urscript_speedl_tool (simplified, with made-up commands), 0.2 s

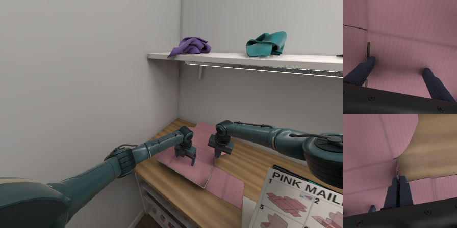R 256 521 432, 8 99 12, 83 0 -55, 3. L 80 577 448, 5 100 7, 80 0 -60, 95. Base. Head 19 31. Camera 593, 0 51 86, 100 0 0

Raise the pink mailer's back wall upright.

right: speedl(in_tool([-0.096, -0.003, -0.027, -0.01, 0.03, -0.01]), a=5)
right: rq_move(247)
left: speedl(in_tool([0.000, 0.000, 0.000, 0.00, 0.00, 0.00]), a=5)
left: rq_move(35)
set_base([0.000, 0.000, 0.00])
set_head([0.00, 0.00])
